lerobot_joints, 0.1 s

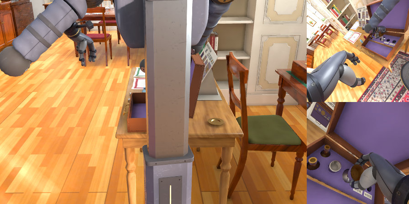R joints 40 -4 -67 37 16 -94 144, 497 -114 96, 0 0 -100, -13 -99 0, 53, tips 16 10 124, 24 77 125, 6 78 125, -10 43 56, -22 42 51. L joints -27 46 16 144 53 -73 -1, 331 269 377, 0 0 -100, -86 51 0, 52, tips 15 -13 125, 23 -81 126, 6 -80 125, -10 -40 66, -22 -39 59. Torso joints 941. Base. Camera -1038 172 742, 91 -13 -39, -14 -99 -2
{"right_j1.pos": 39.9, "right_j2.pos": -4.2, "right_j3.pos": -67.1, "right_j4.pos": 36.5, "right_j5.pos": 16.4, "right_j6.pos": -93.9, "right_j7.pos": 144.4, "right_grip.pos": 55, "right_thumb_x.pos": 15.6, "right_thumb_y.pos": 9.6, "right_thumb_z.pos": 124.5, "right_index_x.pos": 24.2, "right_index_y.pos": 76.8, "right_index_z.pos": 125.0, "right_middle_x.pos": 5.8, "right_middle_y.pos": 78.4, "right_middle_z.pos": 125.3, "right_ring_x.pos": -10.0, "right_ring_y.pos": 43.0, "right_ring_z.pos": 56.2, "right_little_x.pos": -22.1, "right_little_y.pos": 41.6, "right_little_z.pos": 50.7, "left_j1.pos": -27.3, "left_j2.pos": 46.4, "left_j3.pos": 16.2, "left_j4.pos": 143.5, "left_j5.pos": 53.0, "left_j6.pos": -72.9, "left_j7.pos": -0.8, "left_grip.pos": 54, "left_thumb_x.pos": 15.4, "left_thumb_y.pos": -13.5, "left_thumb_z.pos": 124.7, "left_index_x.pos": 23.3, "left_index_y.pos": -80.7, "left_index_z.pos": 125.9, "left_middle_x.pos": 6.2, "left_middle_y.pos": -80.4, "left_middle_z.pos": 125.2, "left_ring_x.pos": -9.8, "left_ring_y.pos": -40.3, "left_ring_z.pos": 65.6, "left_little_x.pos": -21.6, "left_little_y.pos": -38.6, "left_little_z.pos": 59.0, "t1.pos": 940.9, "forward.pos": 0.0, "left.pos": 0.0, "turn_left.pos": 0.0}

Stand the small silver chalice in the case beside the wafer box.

{"right_j1.pos": 39.9, "right_j2.pos": -4.2, "right_j3.pos": -67.1, "right_j4.pos": 36.5, "right_j5.pos": 16.4, "right_j6.pos": -93.9, "right_j7.pos": 144.5, "right_grip.pos": 60, "right_thumb_x.pos": 15.6, "right_thumb_y.pos": 6.7, "right_thumb_z.pos": 124.5, "right_index_x.pos": 24.2, "right_index_y.pos": 79.5, "right_index_z.pos": 125.0, "right_middle_x.pos": 5.8, "right_middle_y.pos": 81.2, "right_middle_z.pos": 125.4, "right_ring_x.pos": -10.2, "right_ring_y.pos": 42.4, "right_ring_z.pos": 56.0, "right_little_x.pos": -21.6, "right_little_y.pos": 41.7, "right_little_z.pos": 51.0, "left_j1.pos": -27.3, "left_j2.pos": 46.5, "left_j3.pos": 16.2, "left_j4.pos": 143.5, "left_j5.pos": 53.1, "left_j6.pos": -72.9, "left_j7.pos": -0.8, "left_grip.pos": 54, "left_thumb_x.pos": 15.4, "left_thumb_y.pos": -13.6, "left_thumb_z.pos": 124.7, "left_index_x.pos": 23.2, "left_index_y.pos": -80.7, "left_index_z.pos": 125.9, "left_middle_x.pos": 6.3, "left_middle_y.pos": -80.7, "left_middle_z.pos": 125.1, "left_ring_x.pos": -9.8, "left_ring_y.pos": -40.3, "left_ring_z.pos": 65.6, "left_little_x.pos": -21.4, "left_little_y.pos": -38.6, "left_little_z.pos": 59.1, "t1.pos": 940.9, "forward.pos": 0.0, "left.pos": 0.0, "turn_left.pos": 0.0}
